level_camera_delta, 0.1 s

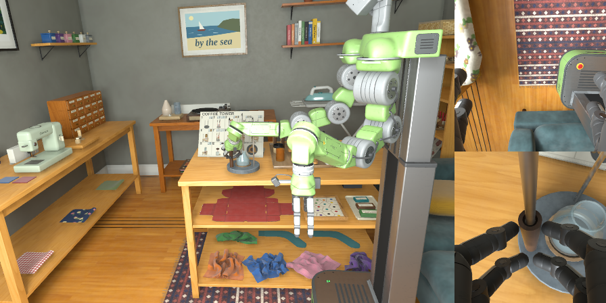R -7 580 1752, -12 73 68, 98 0 17, 23, tips 19 -19 146, 18 20 146, -18 10 143, -18 -10 143. L 197 511 892, -1 100 0, 14 0 99, 126, tips 18 74 147, 18 -74 147, -18 -74 147, -18 74 147. Base. Camera 685, -2 31 95, 100 5 0

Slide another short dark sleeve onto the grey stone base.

R502491492500500500510t500495500i500505500m500513503r500487503 L500500500 B500500500
